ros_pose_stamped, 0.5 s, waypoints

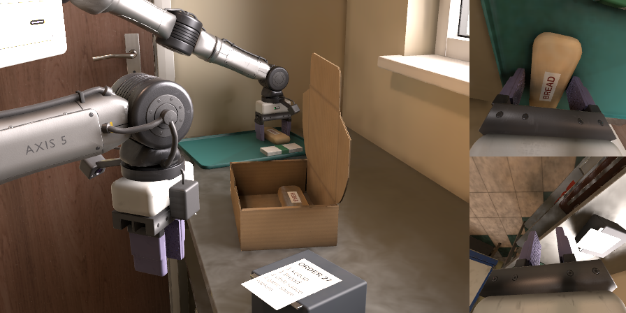R 454 -273 163, 0 0 -100, 12 99 0, 30. L 358 767 19, 0 0 -100, -78 -62 0, 74. Base. Camera 704 -791 466, -27 91 -31, 96 28 -2
right_pose: {position: {x: 0.4541, y: -0.2726, z: 0.1631}, orientation: {x: 0.062, y: 0.998, z: 0.001, w: 0.000}}
right_gripper: {position: 0.0298}
left_pose: {position: {x: 0.3580, y: 0.7671, z: 0.0186}, orientation: {x: 0.901, y: -0.434, z: 0.001, w: 0.000}}
left_gripper: {position: 0.0744}
base: {forward: 0.0000, left: 0.0000, turn_left: 0.000}

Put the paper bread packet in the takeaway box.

right_pose: {position: {x: 0.4542, y: -0.2729, z: 0.1632}, orientation: {x: 0.062, y: 0.998, z: 0.001, w: 0.000}}
left_pose: {position: {x: 0.3581, y: 0.7670, z: 0.0186}, orientation: {x: 0.901, y: -0.435, z: 0.000, w: 0.000}}
left_gripper: {position: 0.0500}
base: {forward: 0.0001, left: -0.0001, turn_left: 0.000}
